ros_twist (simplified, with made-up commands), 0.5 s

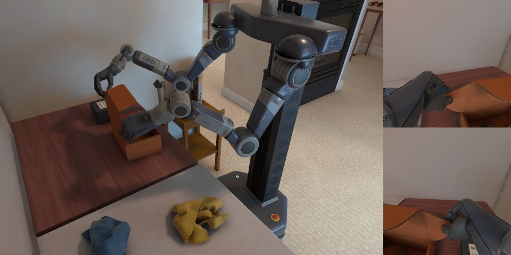R 636 -314 187, 22 61 -76, 97 -11 20, 0, tips 15 39 124, 21 53 125, 4 52 126, -13 47 122, -28 49 109. L 627 14 187, 24 -60 -76, -97 -15 -19, 0, tips 16 -41 125, 22 -54 127, 4 -55 125, -12 -47 122, -27 -49 110. Base. Camera 786 837 748, -38 -74 -56, -89 46 0

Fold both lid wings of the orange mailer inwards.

right_twist: {linear: {x: -0.020, y: 0.003, z: 0.000}, angular: {x: 0.02, y: 0.11, z: -0.27}}
right_gripper: {position: 0.000}
right_thumb: {thumb_x: 0.000, thumb_y: 0.000, thumb_z: 0.000}
right_index: {index_x: 0.000, index_y: 0.000, index_z: 0.000}
right_middle: {middle_x: 0.000, middle_y: 0.000, middle_z: 0.000}
right_ring: {ring_x: 0.000, ring_y: 0.000, ring_z: 0.000}
right_little: {little_x: 0.000, little_y: 0.000, little_z: 0.000}
left_twist: {linear: {x: -0.021, y: -0.004, z: -0.001}, angular: {x: -0.02, y: 0.12, z: 0.27}}
left_gripper: {position: 0.000}
left_thumb: {thumb_x: 0.000, thumb_y: 0.000, thumb_z: 0.000}
left_index: {index_x: 0.000, index_y: 0.000, index_z: 0.000}
left_middle: {middle_x: 0.000, middle_y: 0.000, middle_z: 0.000}
left_ring: {ring_x: 0.000, ring_y: 0.000, ring_z: 0.000}
left_little: {little_x: 0.000, little_y: 0.000, little_z: 0.000}
cmd_vel: {linear: {x: 0.000, y: 0.000}, angular: {z: 0.000}}
